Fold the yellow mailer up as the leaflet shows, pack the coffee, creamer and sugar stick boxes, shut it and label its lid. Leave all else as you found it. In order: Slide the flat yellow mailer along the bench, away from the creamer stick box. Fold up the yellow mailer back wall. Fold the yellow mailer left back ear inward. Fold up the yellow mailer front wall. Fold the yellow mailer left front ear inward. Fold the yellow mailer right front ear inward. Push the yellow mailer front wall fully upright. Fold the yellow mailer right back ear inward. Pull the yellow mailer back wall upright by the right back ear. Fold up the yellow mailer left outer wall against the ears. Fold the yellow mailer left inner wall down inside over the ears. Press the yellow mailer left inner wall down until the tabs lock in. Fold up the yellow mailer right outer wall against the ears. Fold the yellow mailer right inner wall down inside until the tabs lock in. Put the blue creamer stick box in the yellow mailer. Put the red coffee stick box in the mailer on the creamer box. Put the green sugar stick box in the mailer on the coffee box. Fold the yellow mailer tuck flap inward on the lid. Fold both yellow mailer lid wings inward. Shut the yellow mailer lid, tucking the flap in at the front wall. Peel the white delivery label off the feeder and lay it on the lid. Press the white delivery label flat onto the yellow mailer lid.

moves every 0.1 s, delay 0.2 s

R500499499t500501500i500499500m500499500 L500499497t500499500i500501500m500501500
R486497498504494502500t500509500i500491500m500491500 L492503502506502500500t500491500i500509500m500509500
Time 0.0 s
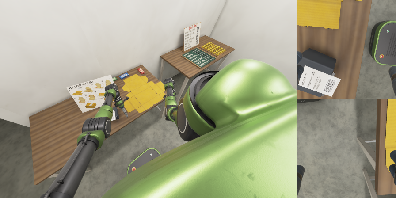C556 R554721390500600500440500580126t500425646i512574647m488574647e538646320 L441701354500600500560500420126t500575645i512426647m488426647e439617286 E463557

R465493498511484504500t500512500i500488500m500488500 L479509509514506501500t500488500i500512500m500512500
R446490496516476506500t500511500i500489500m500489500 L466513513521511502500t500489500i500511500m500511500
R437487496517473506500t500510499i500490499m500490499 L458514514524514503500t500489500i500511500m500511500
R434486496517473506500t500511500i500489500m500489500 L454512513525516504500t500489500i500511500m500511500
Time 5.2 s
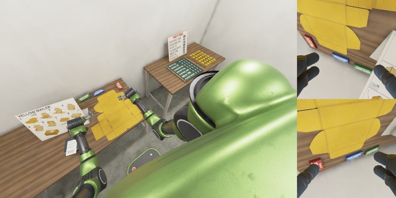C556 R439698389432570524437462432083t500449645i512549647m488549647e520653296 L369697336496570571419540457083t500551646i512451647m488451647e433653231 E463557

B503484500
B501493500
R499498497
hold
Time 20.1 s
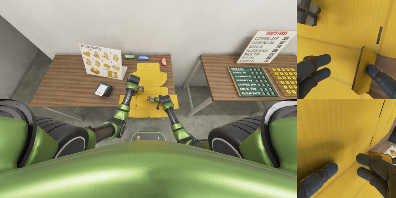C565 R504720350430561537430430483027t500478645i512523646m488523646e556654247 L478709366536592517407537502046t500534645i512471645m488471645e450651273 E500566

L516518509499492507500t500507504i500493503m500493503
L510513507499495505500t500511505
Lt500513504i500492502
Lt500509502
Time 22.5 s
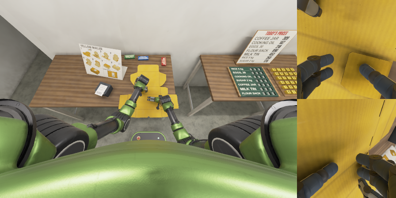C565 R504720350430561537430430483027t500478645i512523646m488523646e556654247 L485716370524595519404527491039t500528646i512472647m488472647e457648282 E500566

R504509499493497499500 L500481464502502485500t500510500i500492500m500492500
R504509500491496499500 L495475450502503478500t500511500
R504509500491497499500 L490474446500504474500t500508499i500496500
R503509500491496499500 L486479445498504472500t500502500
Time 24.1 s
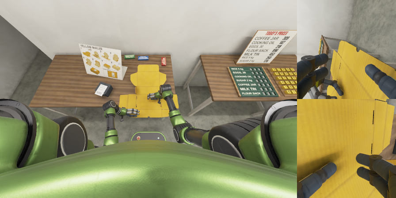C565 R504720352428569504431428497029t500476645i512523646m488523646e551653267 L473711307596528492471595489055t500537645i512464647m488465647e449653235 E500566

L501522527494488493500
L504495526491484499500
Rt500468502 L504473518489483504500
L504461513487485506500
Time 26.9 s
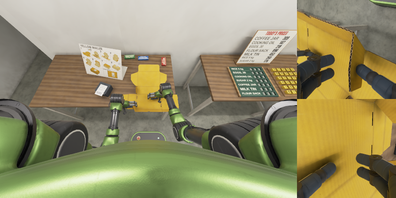C565 R504719352428570502430428498030t500475646i512523646m488523646e550652269 L467707328557580518420559492026t500520642i512476644m488477645e443653234 E500566

Rt500472502 L536513491500504512500t500516506i500495503m500495503
L529517487500504510500t500510503m500499501
L521516486500503508500
L512512490i500501500
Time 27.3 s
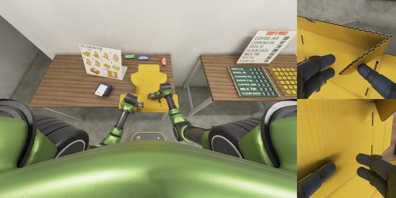C565 R504719352428570502430428498030t500475646i512523646m488523646e550652269 L480709328543588519410544500036t500527646i512474646m488475647e439654238 E500566

Lt500499500
Lt500498500
Lt500496499
L501500500t500496499
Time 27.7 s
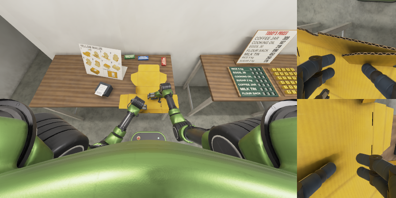C565 R504719352428570502430428498030t500475645i512523646m488523646e550652269 L485713324537591518407537502040t500532647i512475647m488475647e438654239 E500566

Lt500496499
Lt500496499
Rt500473502 Lt500497499
Lt500497499
Lt500498499
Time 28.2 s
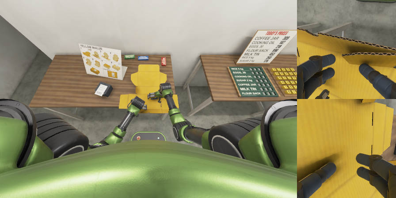C565 R504719352428570502430428498030t500475645i512523646m488523646e550652269 L485713324537591518407537502035t500528646i512475647m488475647e438654239 E500566

hold
hold
hold
hold
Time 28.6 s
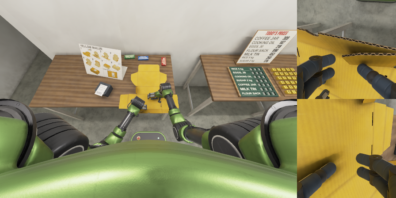C565 R504719352428570502430428498030t500475645i512523646m488523646e550652269 L485713324537591518407537502033t500525645i512475647m488475647e438654239 E500566

Rt500473503 L501500499t500501500
hold
hold
Rt500473502 L500500499
Rt500473502 L500499500t500503501i500498500m500498500
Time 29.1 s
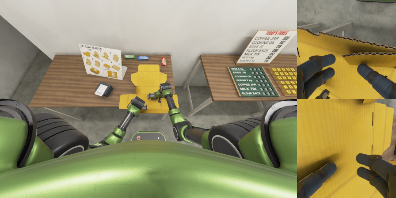C565 R504719352428570502430428498030t500476646i512523646m488523646e550652269 L485713324537591518407537502033t500525645i512475647m488475647e438654239 E500566

L501495507500500499500t500504501i500497500
L503488518499499496500i500498500
L504483527499499494500t500507500i500496500m500496500
L504480531499499493500t500504500i500499500m500499500
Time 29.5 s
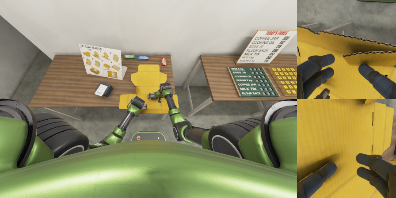C565 R504719352428570502430428498030t500476646i512523646m488523646e550652269 L486712325538591518408538502037t500528646i512473647m488473647e438654240 E500566

L504482527499499493500t500506500i500495500m500494500
L504485520499500492500t500501500i500498500m500498500
L504489513498502492500t500504500i500493500m500493500
L503491510498502491500t500500499i500498500m500498500
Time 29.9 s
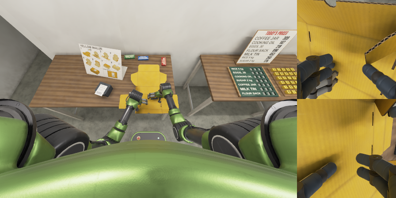C565 R504719352428570502430428499029t500476646i512523646m488523646e550652268 L487706334545588517411546500047t500534646i512470647m488470647e442654246 E500566

L503492508498503491500t500505500i500493500m500493500
Rt500473501 L502493508499502491500t500501500i500498500m500498500
L502493507499502491500t500507500i500493500m500493500
L502493507499502491500t500501500i500498500m500498500
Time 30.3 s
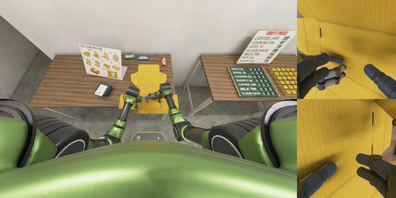C565 R504719352428570502430428499030t500476646i512523646m488523646e550652268 L488703338555583513416555502054t500537645i512465647m488465647e444654249 E500566

L502494506498502491500t500509500i500491500m500491500
L503495506498502491500t500516500i500484500m500484500
L504497505498502490500t500523500i500477500m500477500
L506500505498502489500t500519499i500480499m500480499
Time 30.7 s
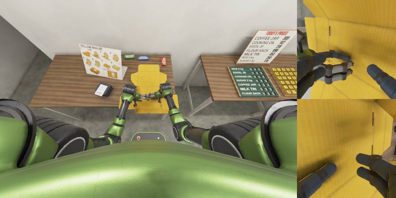C565 R504720352428570502430428498030t500476645i512523646m488523646e550652268 L489701340564576511423564502066t500543646i512459647m488459647e444654251 E500566

L507502505498502488500t500512499
Rt500472502 L508503505498501488500
L508503505497501488500t500502500i500498500
L508503505497501488500
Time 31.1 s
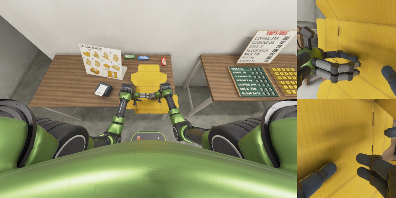C565 R504720352428570502430428498030t500476645i512523646m488523646e550652268 L491700342573568507432573502109t500564645i512437647m488437647e445654253 E500566

L509502506497501488500
L509502506498501488500
L510502506498501488500
L511502506498501488500t500501500i500499500m500499500
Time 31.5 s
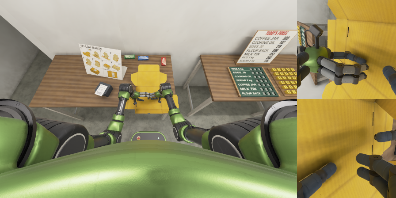C565 R504720352428570502430428498030t500476645i512523646m488523646e550652268 L494701344582556504443582500112t500565645i512436647m488436646e445654256 E500566

Rt500472503 L511502506498500490500t500509500i500491500m500491500
L508503503499500494500
L505504501
L504504500
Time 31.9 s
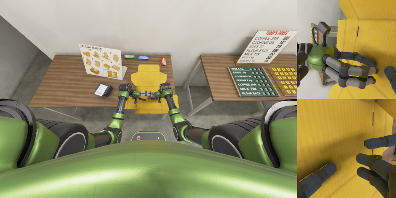C565 R504720352428570502430428498030t500476645i512523646m488523646e550652268 L498702346589545502455589499122t500570645i512430647m488431646e445654259 E500566

L504504500
L504504500
L504507500
L503510500
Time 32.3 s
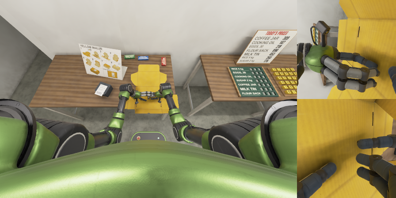C565 R504719352428570502430428498030t500476646i512523646m488523646e550652268 L499703346590544502456590499126t500574645i512427647m488427646e445654260 E500566

L502514499
L501516499
Rt500472502 L500514499
hold
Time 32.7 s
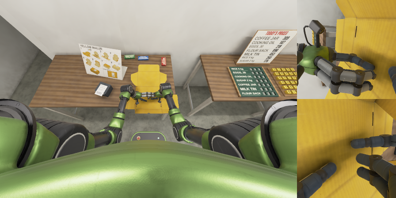C565 R504719352428570502430428499030t500476646i512523646m488523646e550652268 L500707346590544502456590499126t500574645i512427647m488427646e446654261 E500566

hold
Lt500508497
Lt500510497
Lt500511496
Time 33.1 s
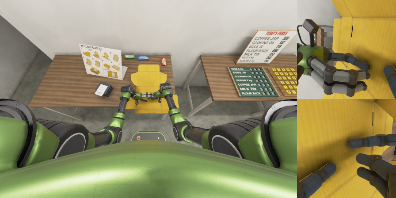C565 R504719353428570502430428498030t500476646i512523646m488523646e550652269 L499709347589545502455589499123t500567648i512427647m488427646e446654262 E500566

R502507495 Lt500512496
R503501495497500503500 L503505499t500513495
R509496496495499506500t500473502 Lt500514494
R528494497494499512500 Lt500515493
R546492498494500516500t500473499i500505500m500505500 Lt500516493
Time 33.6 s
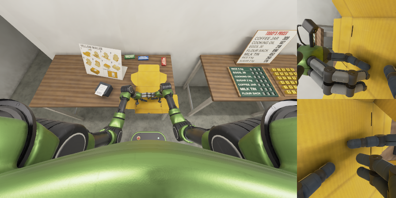C565 R504719352427568501431427499033t500472647i512523646m488523646e550652269 L500708347589545502455589499124t500568648i512427647m488427646e446654262 E500566

R558486493496503515500t500477498 Lt500517492
R561482485496507511500t500479497i500508500m500508500 Lt500518492
R559483474495511505500t500484497i500507500m500507500 Lt500519492
R555486466493513501500t500494498 Lt500519491
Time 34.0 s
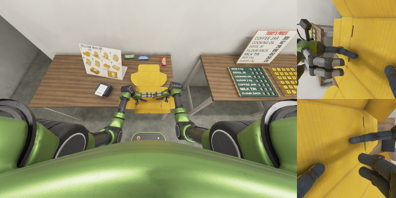C565 R518714351417556498444417504056t500454647i512527646m488527646e554652269 L499708346589545502455589499125t500569647i512427647m488427646e446654261 E500566

R553488461491513499500t500514501 Lt500520491
R550491458491512499500t500521501 Lt500520490
R546498454493509499500t500519501
R538507451t500511500 Lt500520489
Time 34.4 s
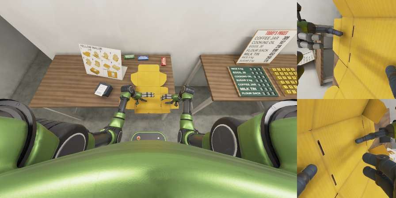C565 R537709341416554506447417519065t500450645i512532647m488532647e556654258 L499708347589546502454589499126t500571647i512427647m488427646e445654262 E500566

R527518449498502499500 Lt500521488
R510522454t500499500i500503500m500503500
R481516470 Lt500522488
R461504489501500497500t500500499i500501500m500501500
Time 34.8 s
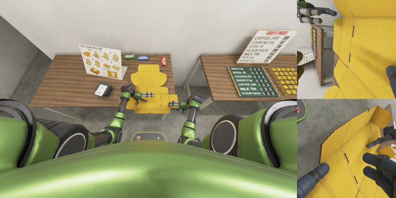C565 R549712324417555509448418526050t500465646i512533647m488533647e553654247 L499708347589545502455589499126t500571646i512427647m488427646e445654262 E500566

R461490508505498490500t500501500 Lt500522488
R471481519509496482500 Lt500523488
R477477522512495477500t500509498i500493499m500493499
R474479521514495475500t500518496i500487498m500487498
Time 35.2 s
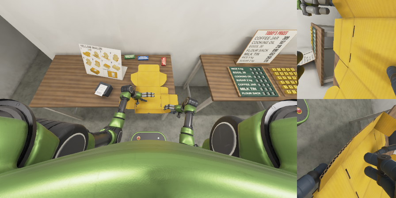C565 R539713321421561510442422523053t500464645i512534646m488534646e550654238 L500708347589545502455589499126t500572646i512427647m488427646e445654262 E500566

R468484517514495476500t500527492i500481496m500481496
R463489513512495478500i500485496m500485496 Lt500523487
R460495508508495482500t500493503i500505502m500505502 Lt500524487
R460501502504495485500t500485506i500508503m500508503
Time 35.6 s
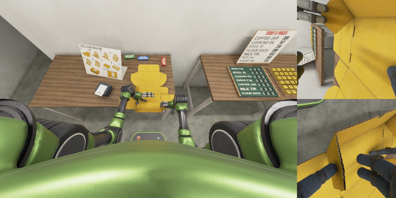C565 R530707328441579517421440508021t500482641i512520644m488520644e554653234 L500707347589545502455589499126t500573646i512427647m488427646e445654262 E500566

R461509496502495488500t500482507
R466515491501496489500t500490504i500502501m500502501 L499509499t500524486
R472518488500496491500t500495502
R480516488500497493500t500499501 Lt500525485
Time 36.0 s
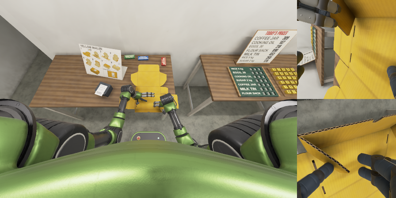C565 R517708328456588518411455500038t500470646i512525646m488525646e559654238 L500707347589545502455589499126t500573647i512427647m488427646e445654262 E500566

R489511492t500502499
Rt500504499
Rt500505499
Rt500504499 Lt500526484
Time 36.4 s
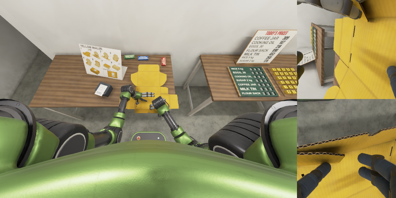C565 R511713324463591518407462497040t500468647i512525646m488525646e560654240 L500707347589545502455589499126t500573646i512427647m488427646e445654262 E500566

Rt500504499
Rt500504499
Rt500503499
R502498502499500501500t500501499i500501500m500501500 Lt500526485
R509491507499501508500t500499499 L499509499
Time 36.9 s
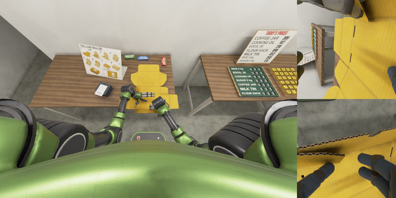C565 R511713324462591517407462497035t500473646i512525646m488525646e560654240 L500707347589545502455589499126t500573645i512427647m488427646e445654262 E500566

R518484512498502515500t500496499i500503500m500503500 L500509499500500500500
R525481512496503522500t500496500 L500509499500500501500t500527484
R528481510494503525500t500494500i500504500m500504500
R529485506492503527500t500496501 L500509499501500501500
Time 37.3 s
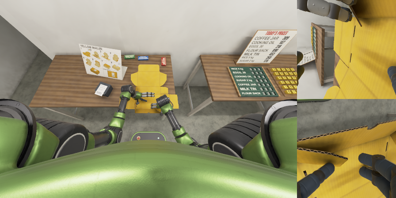C565 R515709326453587516412452499038t500472645i512527646m488527646e560654239 L500707347589545502455589498126t500573645i512427647m488427646e445654262 E500566

R529488503490503527500t500496501i500504500m500504500 L500509499501500501500t500526485
R527493500488503526500 L500509499
R524499494486502525500i500503500m500503500 L500509499500500501500
R520510484485501524500 L500510499500500501500
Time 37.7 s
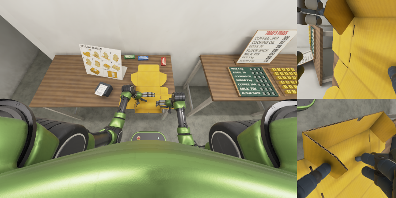C565 R524704328428569510432427508047t500467646i512531647m488531647e555654237 L500707347588547503453588499126t500574645i512427647m488427646e445654262 E500566

R515520474485500524500
R509528469487501521500 Lt500524486
R500529470490502517500
R485522478492503514500
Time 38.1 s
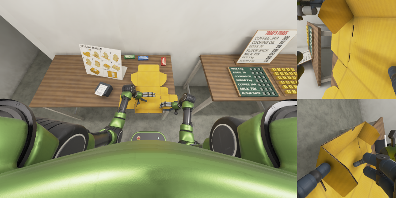C565 R530707321411546501456413523049t500466646i512533646m488533646e552654242 L501708347587549503451587498126t500574645i512427647m488427646e445654262 E500566

R476509488494504511500
R479493503494508506500
R488481514493511501500
R496476524490512499500
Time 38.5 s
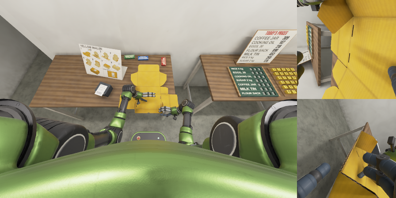C565 R526713314405530502472410533049t500466646i512533646m488533646e551654241 L501708347587549503451587498126t500574646i512427647m488427646e446654262 E500566

R500478530489512500500 Lt500525485
R501483535488511501500
R501488533489509502500t500501499 L497509499500499498500
R502494523493506501500 L494509499501496493500
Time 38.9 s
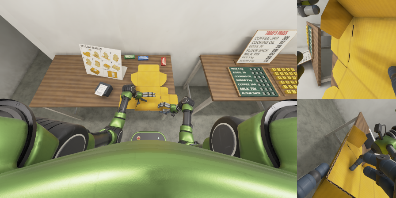C565 R524705322406531512477414546051t500465646i512533646m488533646e552654242 L501708347587549503451587498126t500574646i512427647m488427646e446654262 E500566

R502499512497503499500t500503499 L490508499502493488500
R502501504 L487508498502491484500
R502502502500500498500t500504499 L486508498503490483500
R503502501500500498500t500504500 L486509498502489483500
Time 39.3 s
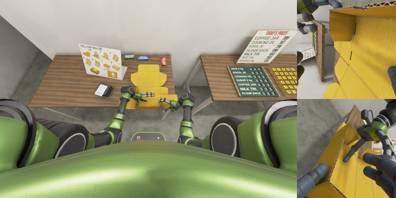C565 R525703329406532516481418554052t500464645i512533646m488533646e553654248 L499707347590543508458590497126t500573646i512427647m488427646e445654260 E500566

R503502501500499498500t500504500 L487509498502490485500t500526485
L491509498501493490500
hold
R500501501500500499500t500501500 Lt500525484
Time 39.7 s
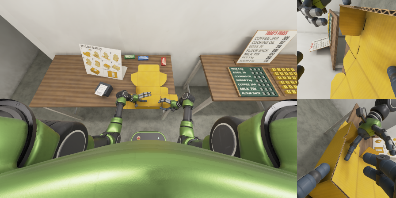C565 R526704329407533515480419555049t500466645i512533646m488533646e554654249 L495706347595525520475597495126t500574646i512427647m488427646e444654255 E500566

hold
hold
Rt500499500
hold
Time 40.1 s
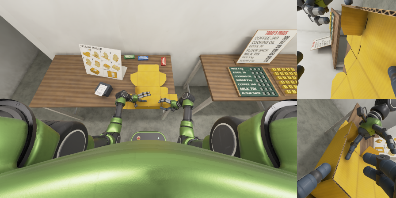C565 R526704329407534515479419555048t500468645i512533646m488533646e553654249 L495706347595525520476597494126t500574646i512427647m488427646e443654254 E500566

R499501501
R498501502t500499500
hold
R498501502t500499500 Lt500526484
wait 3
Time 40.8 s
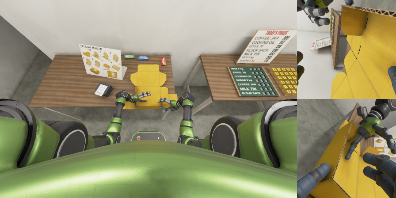C565 R525704330407534515479419555050t500466645i512533646m488533646e553654249 L495706347595525520476597494126t500574645i512427647m488427646e443654254 E500566

R504499496504497496500t500503500i500498500m500498500
R509497493508494492500t500513497i500491498m500491498
R514496492513491489500t500523493i500482496m500482496
R517497494515490488500t500528490i500477494m500477494 Lt500526485
R519498501519488488500t500491503i500505502m500505502
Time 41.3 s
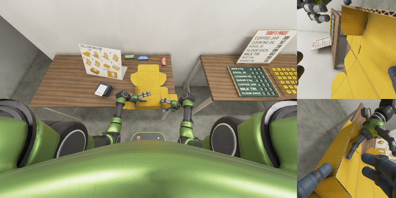C565 R528704328409538513472417549038t500473644i512528646m488528646e553654247 L495706347595525520476597494126t500574645i512427647m488427646e443654254 E500566

R521500507521487488500t500481506 Lt500525486
R522501512523486488500t500480507
R523502515523486488500t500492502
R522503528522487490500t500499500
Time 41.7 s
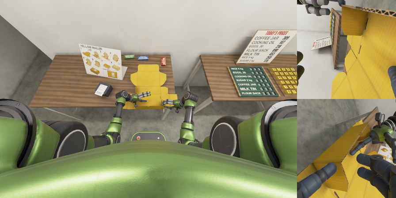C565 R535703328413548510455414524036t500472645i512526646m488526646e552654245 L495706347595524520476597494126t500574646i512427647m488427646e443654254 E500566

R521505542519488491500 Lt500525484
R520506555517489492500
R520507560515490493500t500496500i500504500m500504500
R517508562512492495500
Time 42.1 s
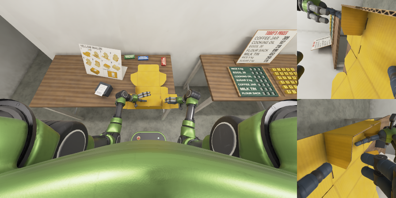C565 R543705339417555510444417495043t500469646i512530647m488530647e553654248 L495706348595525520476597495126t500574646i512427647m488427646e443654254 E500566

R513508563509494496500
R509509564
R506511562503499499500t500497500i500503500m500503500 Lt500526484
R503522553
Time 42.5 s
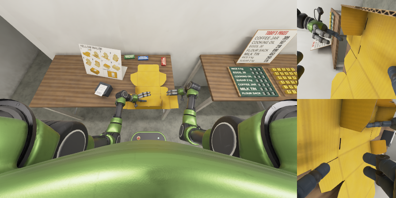C565 R548708360419558510441422478050t500466646i512533647m488533647e558653266 L495706347595525520476597494126t500574646i512427647m488427646e443654254 E500566

R496530540t500497500i500504500m500504500
R476526522t500497500
R458512508499501499500t500499500i500501500m500501500
R458494494498504492500
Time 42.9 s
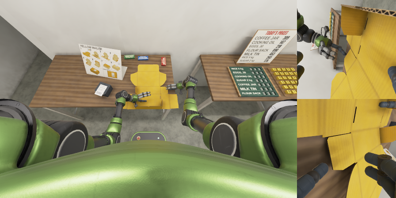C565 R549715377419558510441423476056t500463646i512536647m488536647e563647285 L495706347595525520476597494126t500574645i512427647m488427646e443654254 E500566

R468480484497507485500t500501500
R474473481497510479500t500507499i500495499m500495499
R472473482497512477500t500515497i500489498m500489498
R467478486497513477500t500523494i500483497m500483497
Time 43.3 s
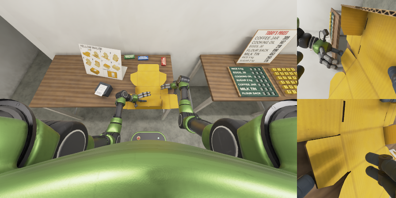C565 R537714375427567512432429481057t500462646i512537647m488537647e558648282 L495706347595525520476597494126t500574645i512427647m488427646e443654254 E500566

R463485490497512479500t500523493i500484496m500484496 Lt500526485
R460494494497512482500t500495502i500503502m500503502
R459502496497511486500t500487505i500507503m500507503
R461512499498511488500t500482506i500508503m500508503 Lt500525485
